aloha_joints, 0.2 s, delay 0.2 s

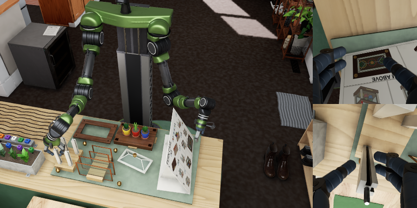R joints -3 48 57 -38 -90 -113, 754 -249 956, 0 -1 -100, -36 93 -1, 28, tips 0 -23 145, 12 23 147, -12 22 147. L joints 51 18 107 37 -103 131, 435 559 948, 0 0 -100, 97 -24 0, 59, tips 0 39 145, 12 -38 147, -12 -38 147. Torso joints 600. Base. Camera 1598 513 2301, -71 -14 -69, -21 98 1
[0.896, 0.318, 1.875, 0.645, -1.798, 2.280, 0.47, 0.000, 0.039, 0.145, 0.012, -0.038, 0.147, -0.012, -0.038, 0.147, -0.061, 0.844, 0.991, -0.670, -1.577, -1.976, 0.23, 0.000, -0.023, 0.145, 0.012, 0.023, 0.147, -0.012, 0.022, 0.147, 0.600, 0.000, 0.000, 0.000]

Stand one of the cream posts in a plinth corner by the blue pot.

[0.896, 0.318, 1.875, 0.645, -1.798, 2.280, 0.48, 0.000, 0.038, 0.145, 0.012, -0.037, 0.147, -0.012, -0.038, 0.147, -0.061, 0.827, 0.921, -0.671, -1.506, -1.920, 0.23, 0.000, -0.023, 0.146, 0.012, 0.023, 0.146, -0.012, 0.022, 0.146, 0.600, 0.000, 0.000, 0.000]
